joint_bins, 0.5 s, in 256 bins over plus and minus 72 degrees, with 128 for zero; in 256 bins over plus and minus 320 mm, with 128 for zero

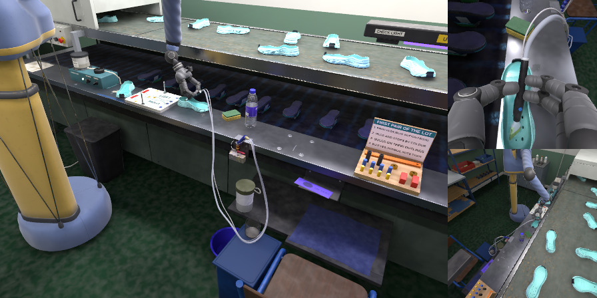R joints 14 86 -65 99 -70 -40 -38, 249 -874 839, -31 -55 -78, -85 52 -3, 6, tips 0 -17 158, 15 13 159, -15 12 159. Torso joints 914. Base. Camera -1419 -1101 1562, 83 3 -55, 4 -100 1

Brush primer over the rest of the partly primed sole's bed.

125 132 126 124 139 131 120 0 128 128 128 128 128 128 128 128 128 128 128 128 128
